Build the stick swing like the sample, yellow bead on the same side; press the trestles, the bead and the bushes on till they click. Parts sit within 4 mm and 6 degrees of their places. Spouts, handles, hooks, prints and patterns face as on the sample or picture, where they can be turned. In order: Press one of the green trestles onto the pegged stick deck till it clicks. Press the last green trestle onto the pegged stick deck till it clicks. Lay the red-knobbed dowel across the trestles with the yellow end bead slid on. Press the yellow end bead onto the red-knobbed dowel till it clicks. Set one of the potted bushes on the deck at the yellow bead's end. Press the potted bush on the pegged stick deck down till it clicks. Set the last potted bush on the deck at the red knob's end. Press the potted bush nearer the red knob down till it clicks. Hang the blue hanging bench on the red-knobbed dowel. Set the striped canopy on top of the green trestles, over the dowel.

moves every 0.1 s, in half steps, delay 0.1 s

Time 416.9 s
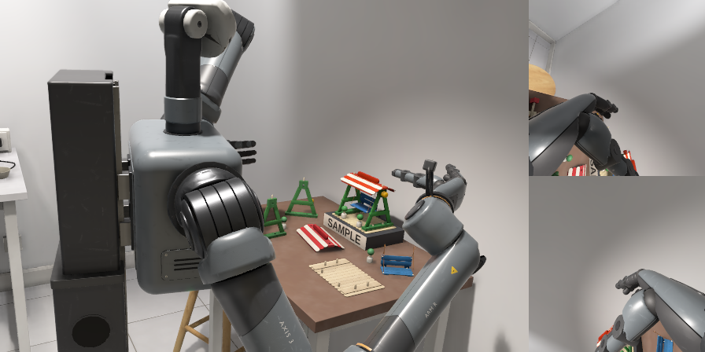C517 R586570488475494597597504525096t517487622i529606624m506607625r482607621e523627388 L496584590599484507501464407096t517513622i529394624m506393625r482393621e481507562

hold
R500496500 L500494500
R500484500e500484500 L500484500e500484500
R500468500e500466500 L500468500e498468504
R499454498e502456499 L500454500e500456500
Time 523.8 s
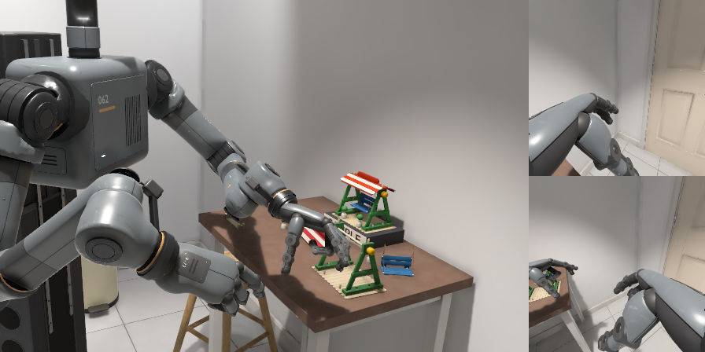C517 R492598414521577561595500468050t517501624i528592625m506544575r487540567e389608429 L530606460507573432405525517094t517511622i529397624m506404625r487460566e478591583

hold
L502500503t500498501i499507502m500503500
L511502517498498501500t500493502i499513502m500511500
L520502535497494502500t500489501i499515501m500511500
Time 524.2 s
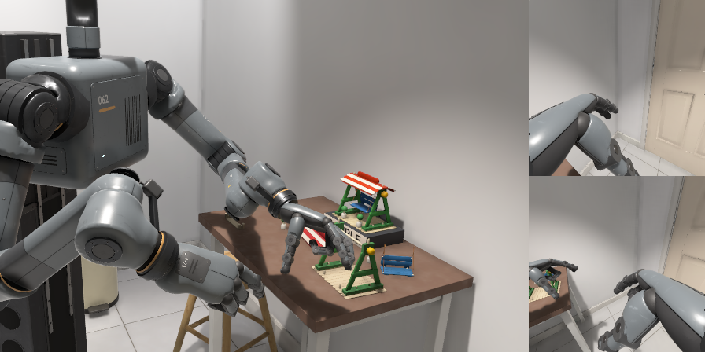C517 R492598414521577561595500468050t517501624i528592625m506544575r487540567e389608429 L530606460507573432405525517096t517511622i529398625m506396625r487460566e478591583

L536498558492488506500t500488501i499511500m500511500
L547492575489482509500i499510500m500512500e482496548
L553486586487478510500i499511500m500512500e480492552
L554484587487476510500t499495499i499510500m500512500e479492547
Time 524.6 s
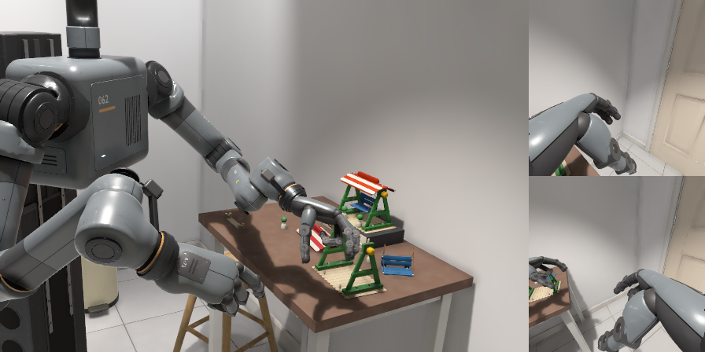C517 R492599414521577561595500468050t517501624i528592625m506544575r487540567e389608429 L539605474511569429402521505067t517498625i527415625m506412625r487460566e475591590

L554482587489474509500t499492499i499511499m500512499e480492542
L553482589491474507500t500491500i499507500m500512500e480492539
L551480590492472506500t500490500i499505500m500505500e482490535
L550484588495472507500t500489500i500504500m500505500e484490531
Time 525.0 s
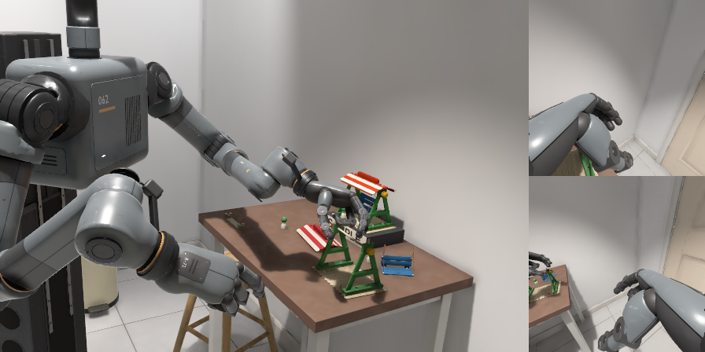C517 R492599414521577561595500468050t517501624i528592625m506544575r487540567e389608429 L551601493520564426402514485046t517489624i526427625m506427625r487460566e470589600

L548490589497472505500t500489500e484490528
L547496591498472507500t500499500i500503500e483492527
L544506593499470506500t500496499i500504499m500504499r500500498e482494522
L539516591501470507500t500496500i500500499m500500501r500500501e482496519
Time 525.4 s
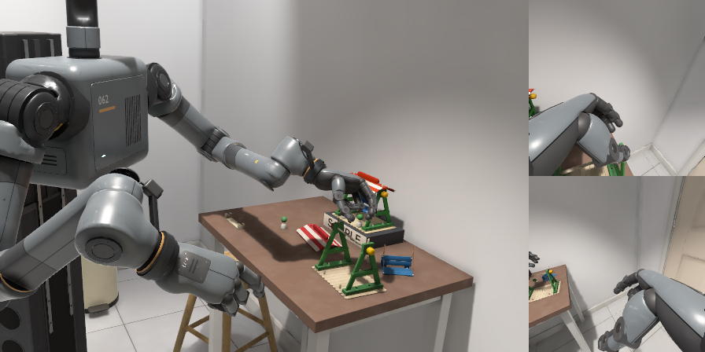C517 R492598414521577561595500468050t517501624i528592625m506544575r487540567e389608429 L561599513532563430407508465033t517480624i526431625m506431624r487460566e467587607

L535530589503470508500t500495499i500501500m500501500r500500501e483500514
L530542586503470508500t500499500i500498501m500498500e483506508
L525554580506468508500t500499500m500499500e484512500
L520566571507468509500e487518493
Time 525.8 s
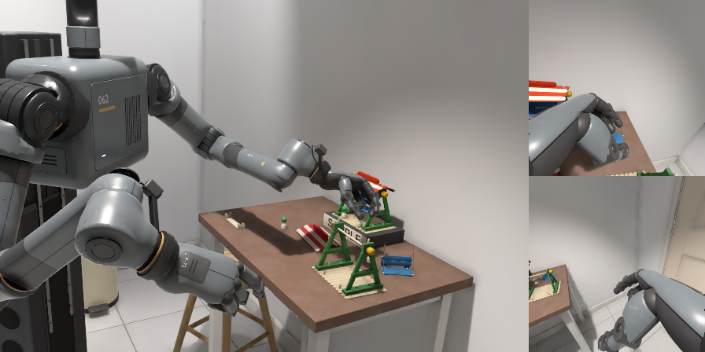C517 R492599414521577561595500468050t517501624i528592625m506544575r487540567e389608429 L569607533543567439417504445028t517476623i526431625m506431624r487460567e463587610

L515570557506470511500e490520485
L511570545506474511500e495520481
L507558528505484506500e499516483
L504540512502492503500
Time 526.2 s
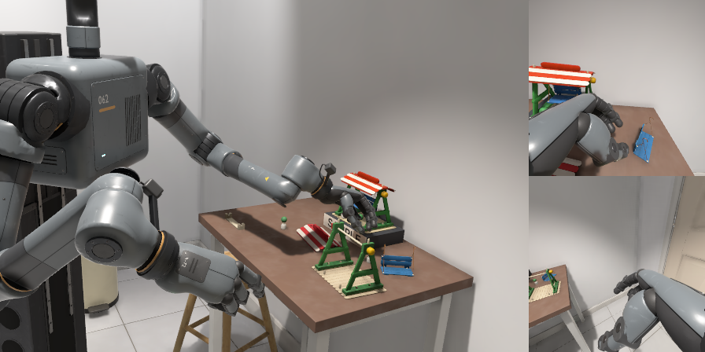C517 R492598414521577561595500468050t517501624i528592625m506544575r487540567e389608429 L572622545549573452429500429028t517475624i526431625m506430625r487460567e461591608

L502520503
hold
hold
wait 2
L505512496
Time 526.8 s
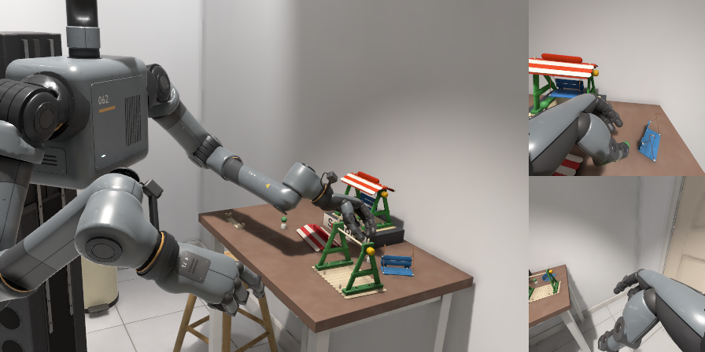C517 R492598414521577561595500468050t517501624i528592625m506544575r487540567e389608429 L573626546549573453431500428028t517475624i526431625m506430625r487460567e460592606

L509524493
L511532488
L511534488
L510532490
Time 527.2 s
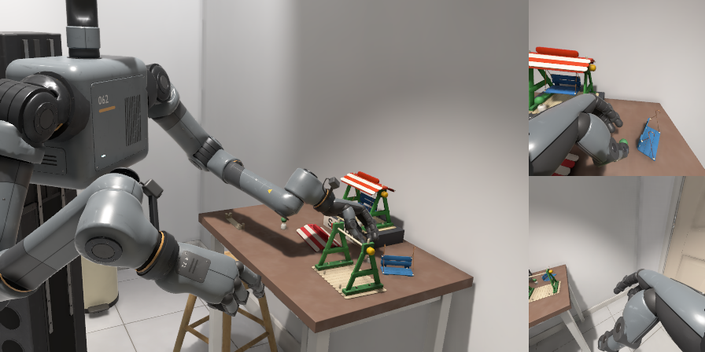C517 R492598414521577561595500468050t517501624i528592625m506544575r487540567e389608429 L574630544549573453431500428028t517475624i526431625m506430625r487460567e461594603

L509526493
L506516495
hold
hold
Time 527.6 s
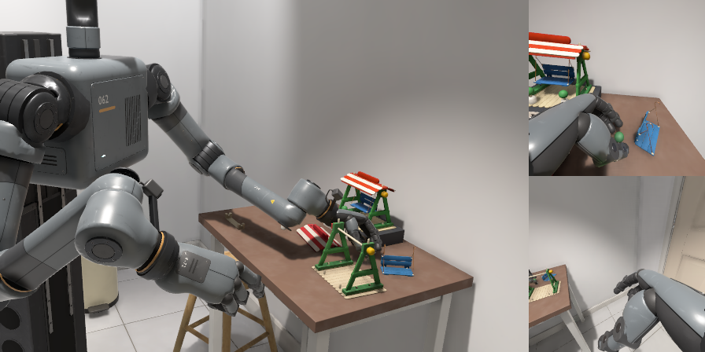C517 R492598414521577561595500468050t517501624i528592625m506544575r487540567e389608429 L576636542549573453431500428028t517475624i526431625m506430625r487460567e462596599

hold
Lt500495500i499506500m500505500
hold
Li499506500m500505500
Lt500496500i499506500m500505500
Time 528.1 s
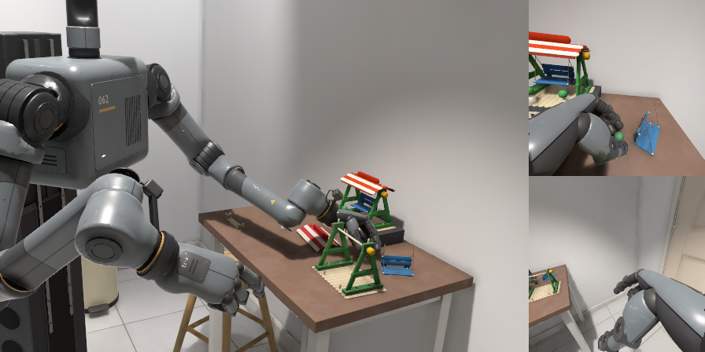C517 R492598414521577561595500468050t517501624i528592625m506544575r487540567e389608429 L576636542549573453431500428020t517471624i525436625m506435625r487460567e462596599

Lt500496500i499506500m500505500
Lt500496500i499507500m500506500
Lt500498500m500506500
Lt500501500i500501499m500506500
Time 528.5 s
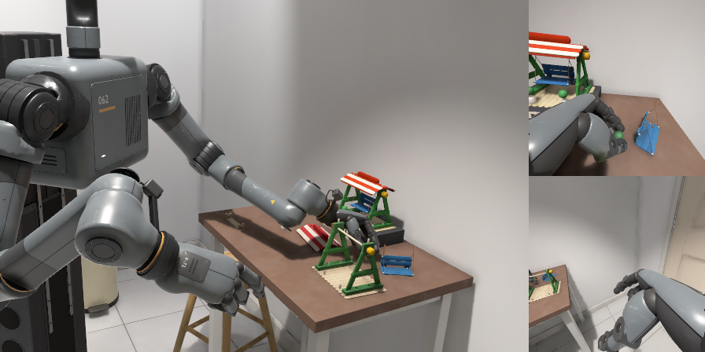C517 R492598414521577561595500468050t517501624i528592625m506544575r487540567e389608429 L576636542549573453431500428011t517469624i524442626m506441625r487460567e462596599

Lt500496499i500504499m500501499
Lt501490497i500505498m500501498r500500498
Lt500492498m500500499r500500497
Li500504499m500501499r500500497
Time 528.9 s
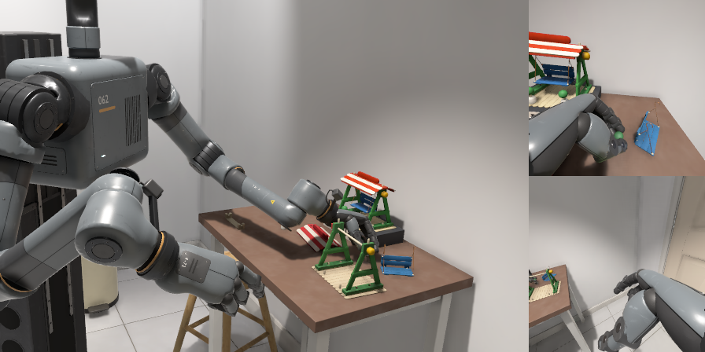C517 R492598414521577561595500468050t517501624i528592625m506544575r487540567e389608429 L576636542549573453431500428010t517469624i524443625m506442625r487459566e462596599

Lm500502499r500500497
Lr500500497
hold
L499492498r500499498
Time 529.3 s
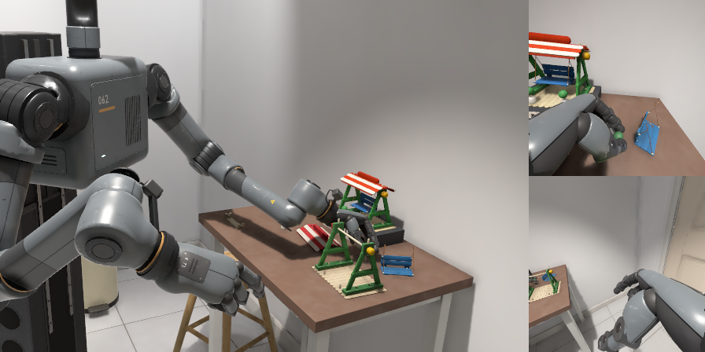C517 R492598414521577561595500468050t517501624i528592625m506544575r487540567e389608429 L576636542549573453431500428010t516468624i524443626m506442625r487459562e462596599

L499478498501500502500e507490509
L499460496503502500500t502493498i500505498r500499499e510484513
L497446490504504502500e513482513
L489430483504504502500r500500499e513482513
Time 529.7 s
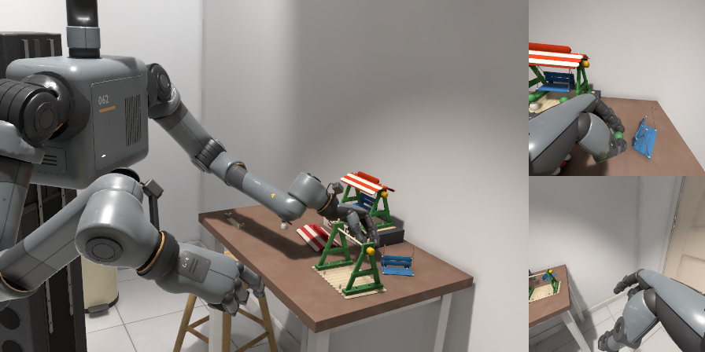C517 R492598414521577561595500468050t517501624i528592625m506544575r487540567e389608429 L576630542548574454430501428009t516468623i524443625m506442625r487458560e463594601

L481416477506506501500e514480512
L471408467506506501500e515482509
L459408458506504501500m500503499r500500499e515486503
L446420451504504502500e513492497
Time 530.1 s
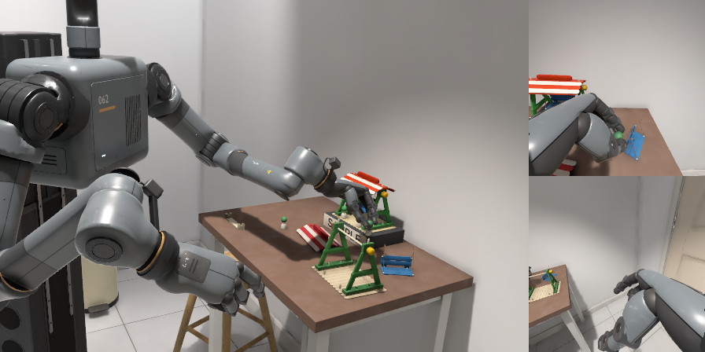C517 R492599414521577561595500468050t517501624i528592625m506544575r487540567e389608429 L571612536546576455427503431009t517468623i524443625m506442625r487458559e466590604

L434434443e510500490
L426460436501504502500t501492498e505510481
L422488431498502501500e499522473
L430524431e491530469
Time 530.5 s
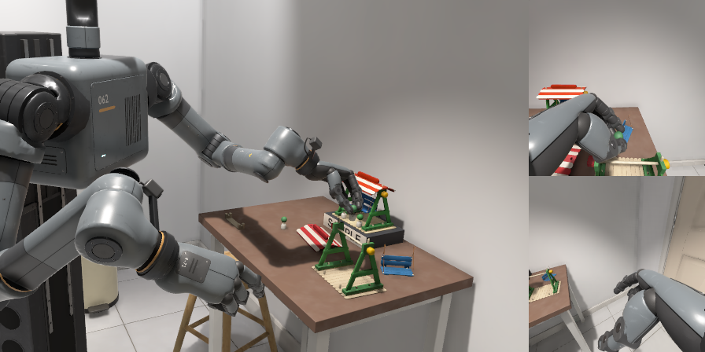C517 R492598414521577561595500468050t517501624i528592625m506544575r487540567e389608429 L556600523545577455426504433009t517468623i524443625m506442625r487458558e468590602

L442556434496500501500e484532467
L464580442493500501500e481530469
L484592454493498501500e480528472
L502592468492498499500e484522477
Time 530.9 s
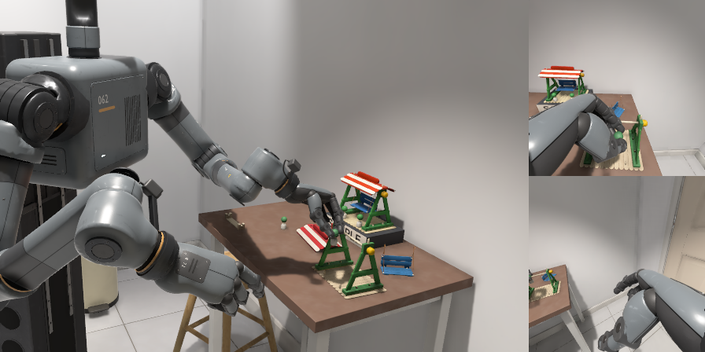C517 R492598414521577561595500468050t517501624i528592625m506544575r487540567e389608429 L546613510545576452426501432009t517468623i524443625m506442625r487458558e465596595

L517582479492498499500e489516480
L523566490493498501500e496510485
L524546498
L520526502
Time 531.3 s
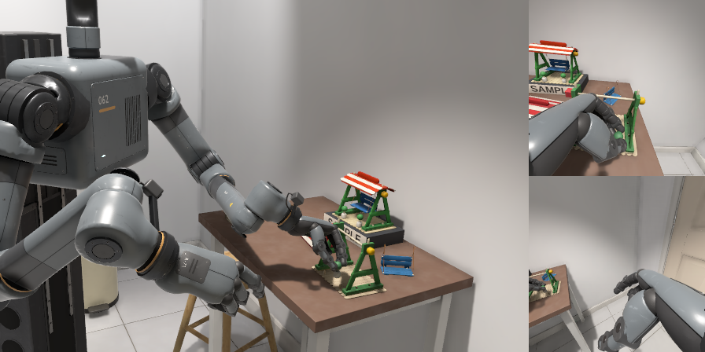C517 R492599414521577561595500468050t517501624i528592625m506544575r487540567e389608429 L550629506546573449428497431009t517468623i524443625m506442625r487458558e463600590

hold
hold
hold
hold
hold
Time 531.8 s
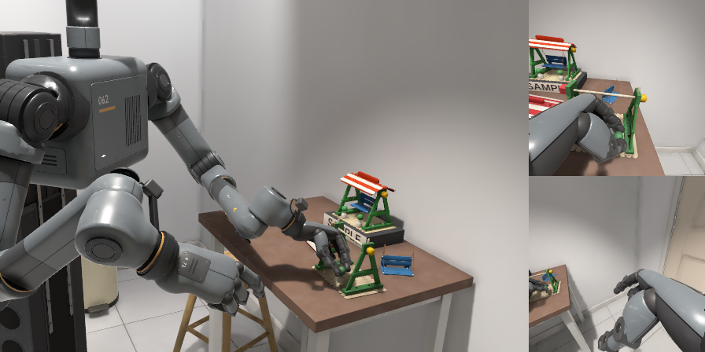C517 R492598414521577561595500468050t517501624i528592625m506544575r487540567e389608429 L551631506545573449428497431009t517468623i524443625m506442625r487458558e464600589

L500504500
L500508500
L500510500
L500508500
L500506500
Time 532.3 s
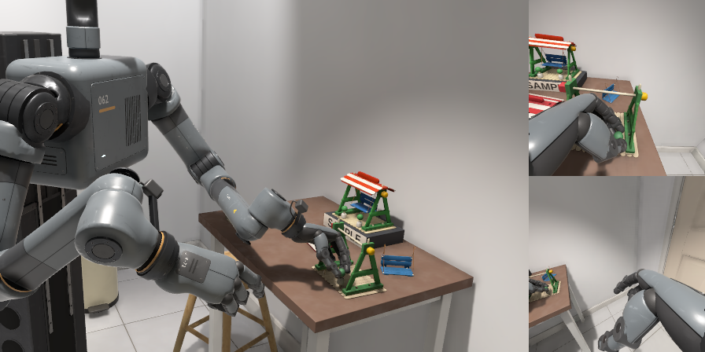C517 R492598414521577561595500468050t517501624i528592625m506544575r487540567e389608429 L552633506545573449428497431009t517468623i524443625m506442625r487458558e463601589

L500504500
L500504500
hold
hold
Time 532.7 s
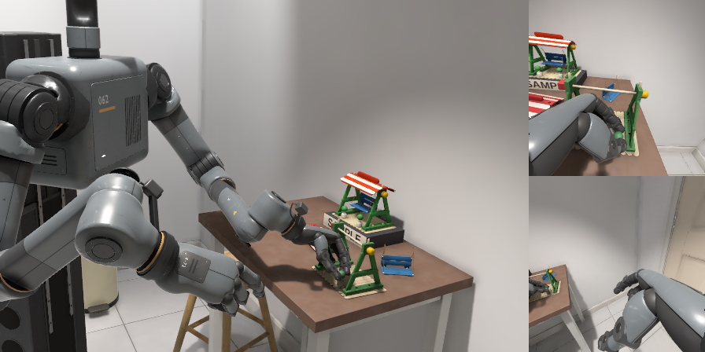C517 R492598414521577561595500468050t517501624i528592625m506544575r487540567e389608429 L552634506545573449428497431009t517468623i524443625m506442625r487458558e463601589

hold
L500504500t501496499i500502499m500501499
L500508500t501500500i500501500m500501500
Lt500501500i500499500m500499500
Lt500502500i500498500m500498500
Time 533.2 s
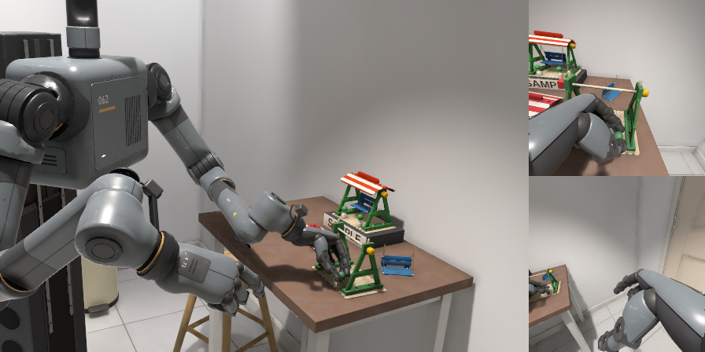C517 R492598414521577561595500468050t517501624i528592625m506544575r487540567e389608429 L552635506545573449428497431010t517469624i524443625m506442625r487458558e463601588

Lt500502500i500498500m500497500
Lt500503500i500497500m500497500
L498496501502500503500t500503500i501492500m500495500r500501503
L498492501508500507500t500501500i501494500r500501505
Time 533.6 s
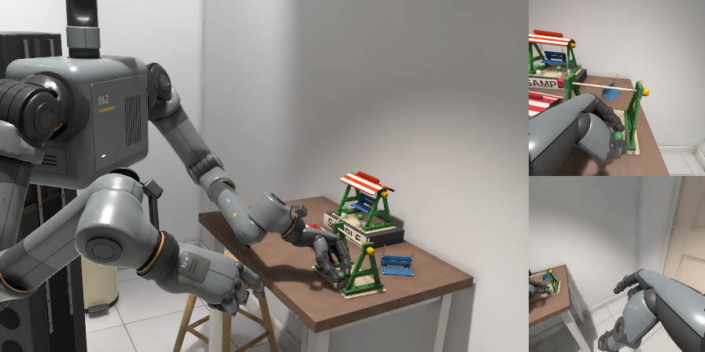C517 R492598414521577561595500468050t517501624i528592625m506544575r487540567e389608429 L552635506545573449428497431016t517472624i525440625m506439625r487458558e463601588

L500488500516500513500t500499500m500497500r500501506
L498488501521500517500r500500505
L497484500522500518500r500500503
L497484500522498518500i500500499e531486475
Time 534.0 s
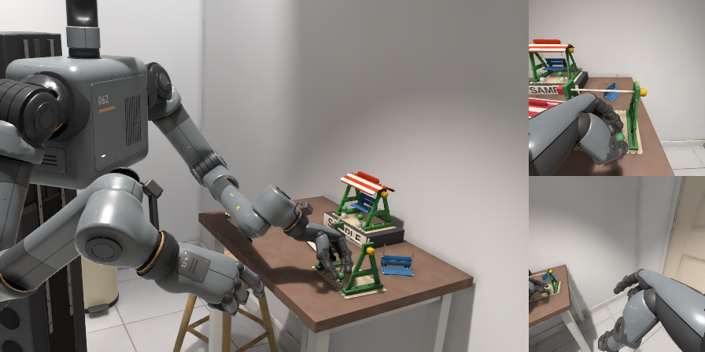C517 R492598414521577561595500468050t517501624i528592625m506544575r487540567e389608429 L551634506539581457428498431021t517472624i525434625m506435625r487460565e466600586

L498488501518500513500r500500501
L498492501513500510500
hold
hold
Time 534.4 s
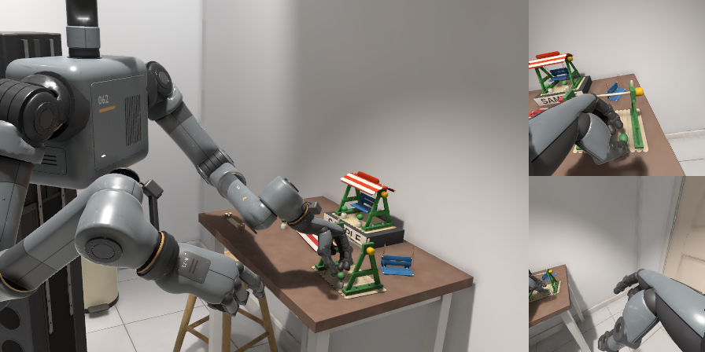C517 R492599414521577561595500468050t517501624i528592625m506544575r487540567e389608429 L550631507530590468428499431021t517472624i525435624m506435625r487460567e471598582

hold
Lt500497500i500501500m500503500
Lt500495500i500504500m500505500
Lt500495500m500505500
Lt500495500i500504500m500505500
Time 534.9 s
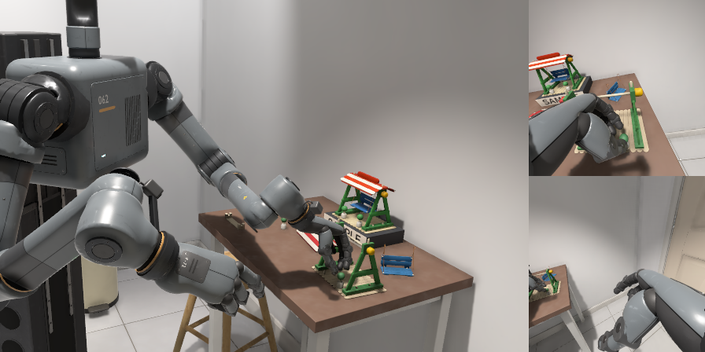C517 R492598414521577561595500468050t517501624i528592625m506544575r487540567e389608429 L550631507529590469428499431015t517469624i525437624m506438625r487460567e471598582

Lt500496500i500504500m500505500
Lt500496500i500504500m500505500
Lt500496500i500504500m500505500
Lt500495500i500504500m500505500
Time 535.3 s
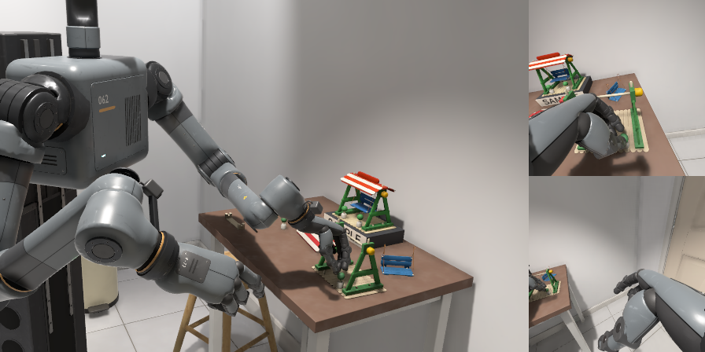C517 R492598414521577561595500468050t517501624i528592625m506544575r487540567e389608429 L550631507529590469428499431004t517463624i525442624m506444625r487460567e471598582

Lt500495500i500504500
Li500504500
Lt500499499i500502500
Lt501490496i500505498m500505497r500500499
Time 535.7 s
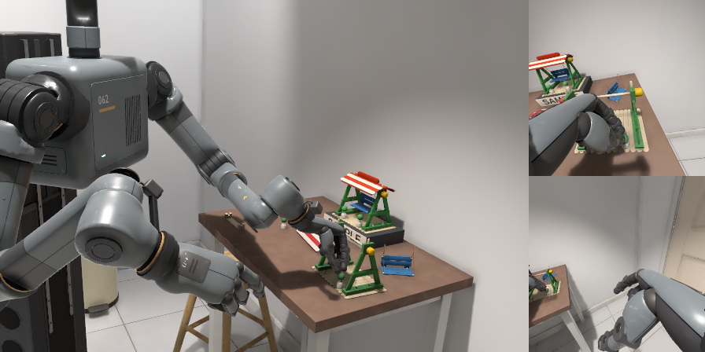C517 R492598414521577561595500468050t517501624i528592625m506544575r487540567e389608429 L550631507529590469428499431000t517459624i524446625m506448625r487460567e471598582

Lt503477490i499511495m500511494r500500497
Lt503474488i499512494m500512493
Lt502483493i499508497m500507496r500500497
Lt501493497i500504499m500503499r500500497
L499504498501500502500t500501500i500500501m500499501r500500497
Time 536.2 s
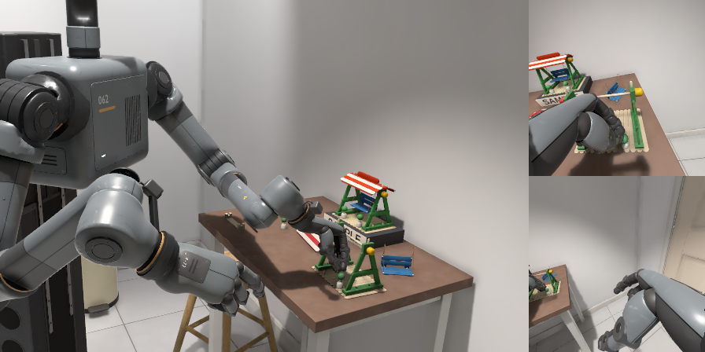C517 R492598414521577561595500468050t517501624i528592625m506544575r487540567e389608429 L550631507529590469428499431000t517455622i524446624m506451623r487460564e471598582

L499510498501502502500i500501500r500500497
L500516500i500500499r500499498
L500520500t501493497i500504498m500503498
L500526500t503479490i499511495m500510494r500499500
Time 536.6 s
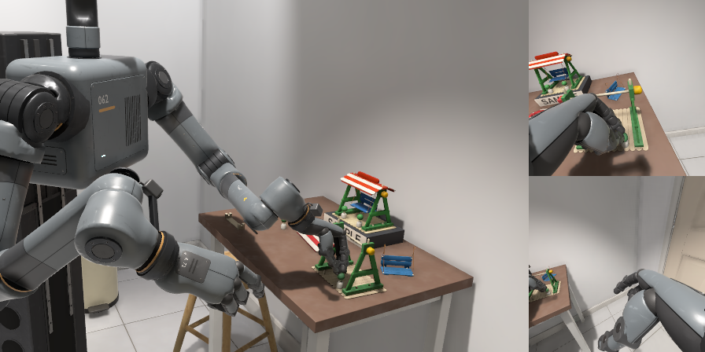C517 R491598414521577561595500468050t517501624i528592625m506544575r487540567e389608429 L550632506529591469427499431000t517457623i524445625m506450624r487459560e471598582

L501532502t505468482i499518492m500515490
L501538502t505468482i498519491m500516490r500499498
L500544503t505468482i498520491
Lm500510494r500499498
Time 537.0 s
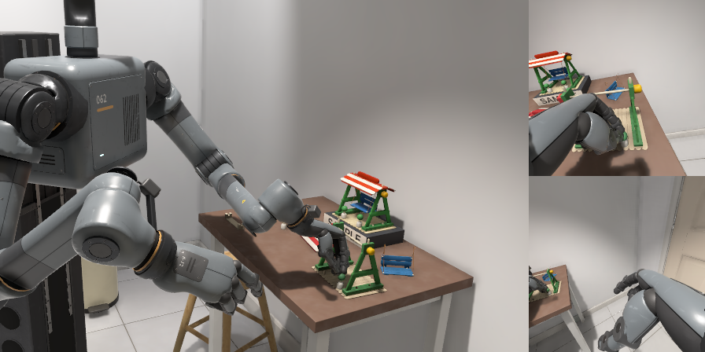C517 R491598414521577561595500468050t517501624i528592625m506544575r487540567e389608429 L550633506530590468427500431000t518454621i524444625m506457620r487458559e471598581

L502544503
Lm500506496r500500499
Lt504473485i498520491m500504497
Lt503477488i499518493m500502499
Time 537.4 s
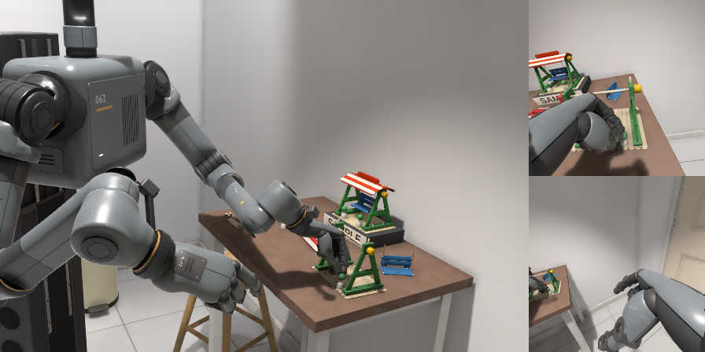C517 R490598414521577561595499468050t517501624i528592625m506544575r487540567e389608429 L550633506531589468427501431000t518452621i524443625m506461618r486457557e470598581

Lt502482491i499515494m500500501r500500501
L502540503t501486494i499513495m500498501
L502518503t501491497i499510497m500496503r500501502
L502494503t500496499i499507498m500494503r500501503e510494500
L502482503t499499499i500506498m500494503r500501503e510492503
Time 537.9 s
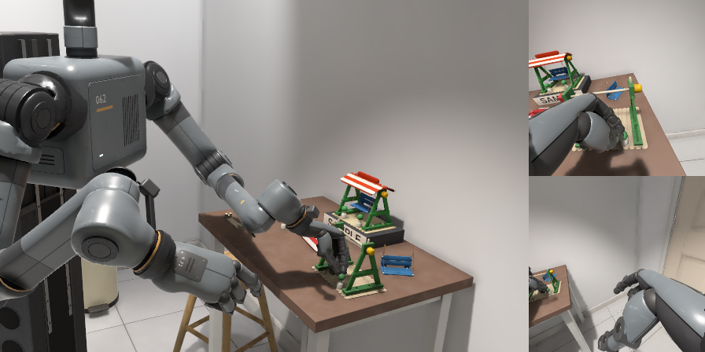C517 R491598414521577561595500468050t517501624i528592625m506544575r487540567e389608429 L549633506530590468427500431000t518453622i524443625m506459620r487458558e470598581

L499472506t499498499m500494503r500501503e507492505
L492462506t500496499i499507498m500496502
L489456509t500495499
L493464508t500494498i499508498m500497502
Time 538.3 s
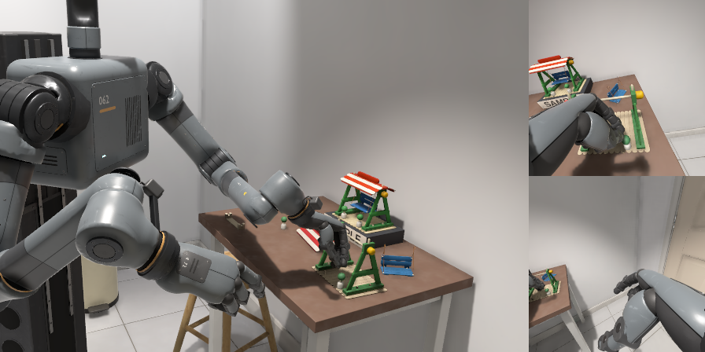C517 R492598414521577561595500468050t517501624i528592625m506544575r487540567e389608428 L549628507529591469427499431000t518453622i524443625m506457621r487459562e472597583

L497476505t500495498i499508497
L500486503t500496498i499507497m500496502
Li499508497m500497502
Lt499499499i499506498m500495502r500500497
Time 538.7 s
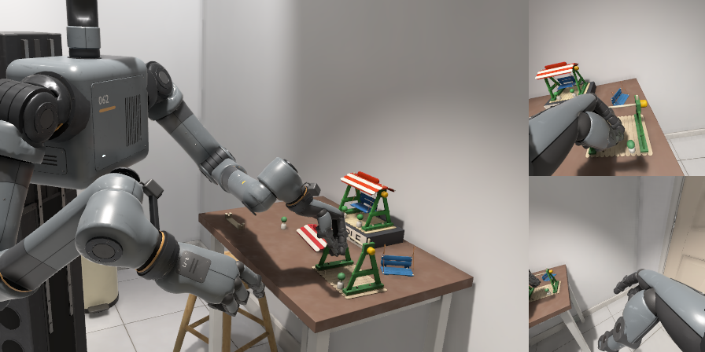C517 R492598414521577561595500468050t517501624i528592625m506544575r487540567e389608429 L548622509528591469427499431000t518453622i524443625m506456621r487459562e472597584

Lt499501500i500504499m500494503
Lt499501500r500499499
Lt499501500
Lr500500501
Lr500500501
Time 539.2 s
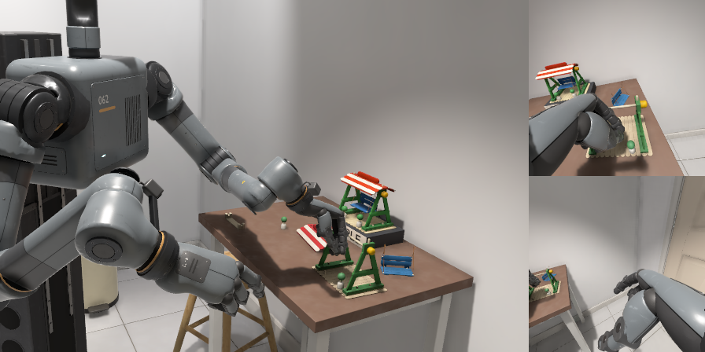C517 R492598414521577561595500468050t517501624i528592625m506544575r487540567e389608429 L548622509528591469427499431000t518454622i524443626m506456621r487459560e472596584

L498498501t499502500i500503499m500494503
L495482504501502502500t499507501i500499500m500489504r500500502
L493464511502506503500t499517502i501491501m500484504r500501504
L491444520503514508500t499522502i501486501m500480504r500501505e513480526
L488432530506522511500t499517500i501489499m500482501r500501504
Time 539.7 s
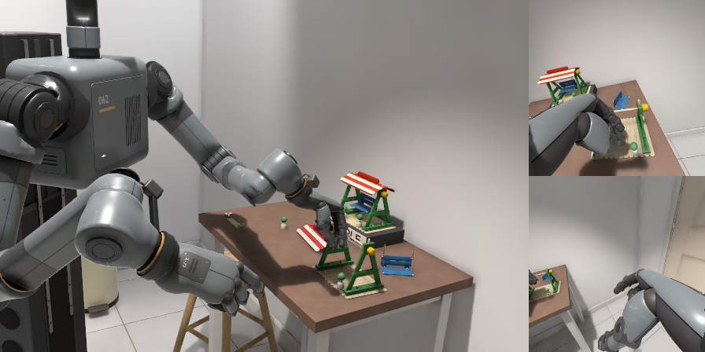C517 R492598414521577561595500468050t517501624i528592625m506544575r487540567e389608429 L547616510526592469425499434007t518464623i525438626m506444624r487459564e472596584

L486434544510526513500t500509500
L484446557513526513500m500495500
L482468571516528513500
L481492582518528513500
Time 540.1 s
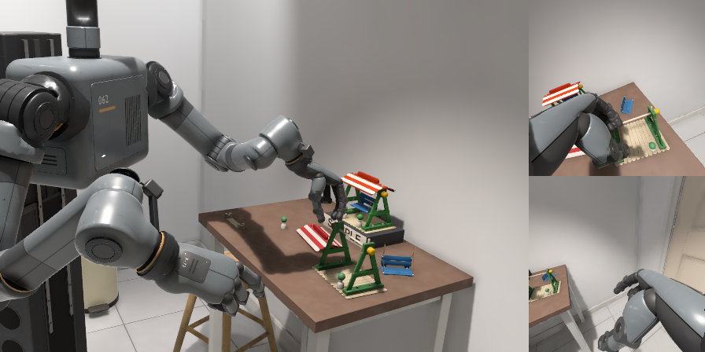C517 R492598414521577561595500468050t517501624i528592625m506544575r487540567e389608429 L543604520512595473414497449031t517477623i526430625m506430625r487460567e474590594

L481510582520528512500t499499500i500501500e470468572
L480520577522528511500
L480524575523526510500
L481526569525524508500
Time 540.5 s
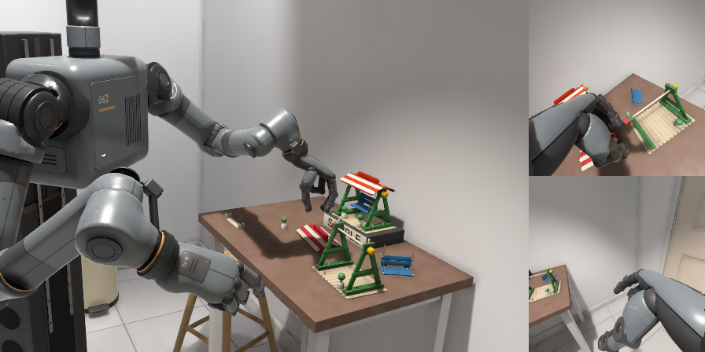C517 R492598414521577561595500468050t517501624i528592625m506544575r487540567e389607429 L538606538500599487405496468030t517476623i526430625m506430625r487460567e467584609

L480528565526524507500
L479528563528524506500
L477526561529524505500
L478526559528524503500
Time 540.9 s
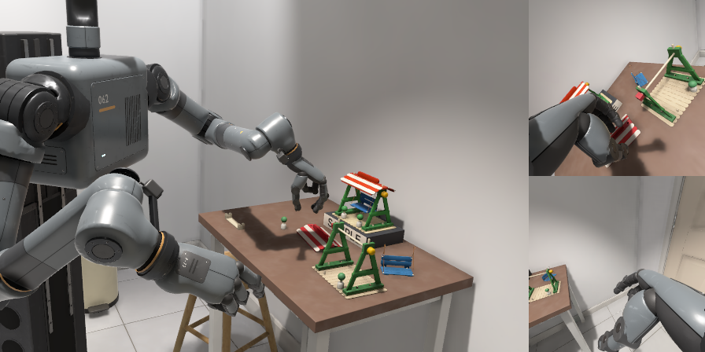C517 R492598414521577561595500468050t517501624i528592625m506544575r487540567e389607429 L533612553494600508401496485029t516476623i526431625m506430625r487460567e461577619

L478526556528522500500
L477526554530522499500
L477526554530522499500
L477524551530520499500
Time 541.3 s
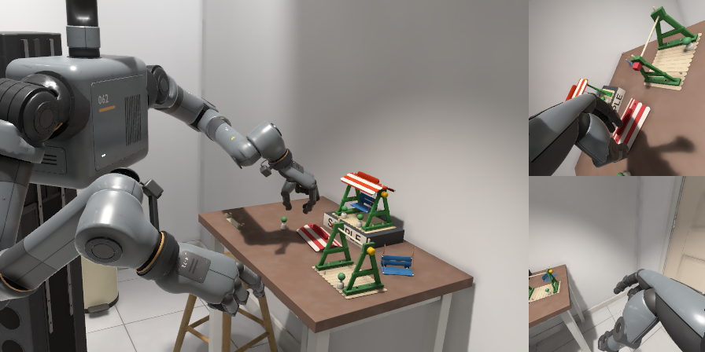C517 R492598414521577561595500468050t517501624i528592625m506544575r487540567e389607429 L528618566497595530400497501029t516476623i526431625m506430625r487460567e454570627

L477524551530520496500e480460523
L476524550531520494500e481460521
L477524549529518492500
L479524545528516493500
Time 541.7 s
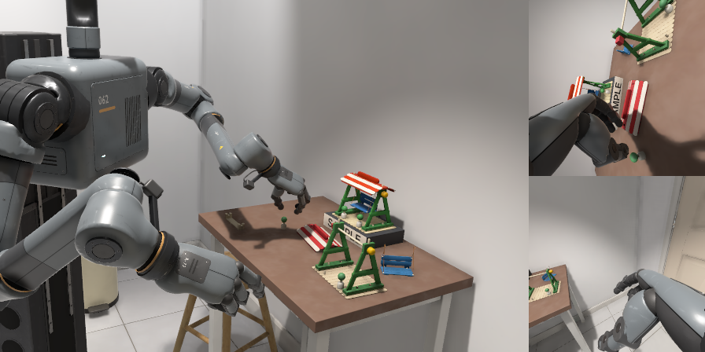C517 R492598414521577561595500468050t517501624i528592625m506544575r487540567e389608429 L524623578507586551401499515029t516476623i526431625m506430625r487460567e450561632

L484524538521512494500
L489520532512508496500
L494512518
hold
